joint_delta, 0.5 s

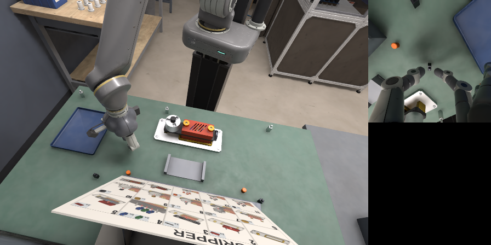R joints 6 45 -1 104 -8 36 95, 594 -68 52, 0 0 -100, -39 -92 0, 21, tips 0 -23 176, 30 124 157, 0 21 178, -30 125 157. Torso joints 863. Base. Camera 817 231 641, -56 -22 -80, -47 88 9

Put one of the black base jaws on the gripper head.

R501520503495502483492501t500500500i500500500m500500500r500501500 B500500500
